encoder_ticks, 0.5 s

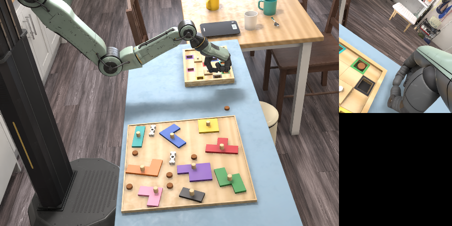R joints -12 27 85 -5 -75 7, 741 148 878, 2 0 -100, 100 9 2, 0, tips 22 46 129, 25 65 131, 8 52 90, -13 49 80. Torso joints 640. Base. Camera 747 -1364 1848, -13 78 -61, 99 9 -9
1907,2357,3019,1995,1198,2127,0,22,46,129,25,65,131,8,52,90,-13,49,80,640,0,0,2048

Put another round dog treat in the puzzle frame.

1996,2363,3007,2020,1207,2086,14,22,33,129,23,80,130,7,52,90,-13,49,80,640,0,0,2048
